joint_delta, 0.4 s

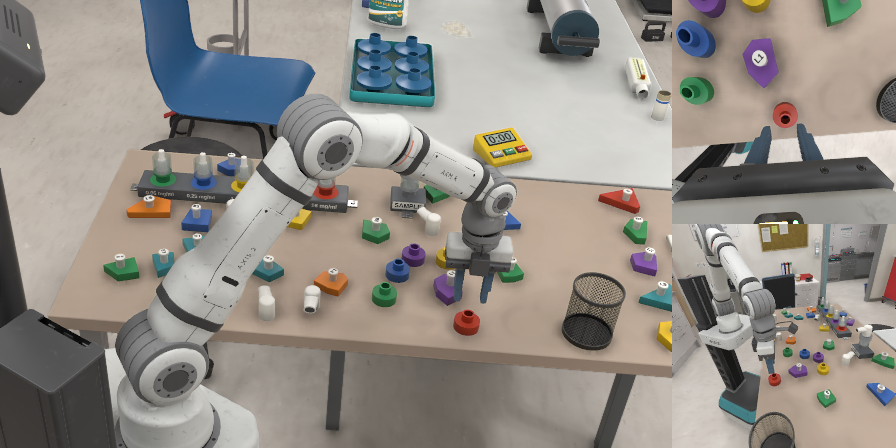R joints 29 33 92 0 55 -58, 563 -281 82, 0 0 -100, 48 -88 0, 36. Torso joints 555. Base. Camera -646 -695 1109, 70 41 -58, 54 -84 5

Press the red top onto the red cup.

R499517505500478501500 B500500500
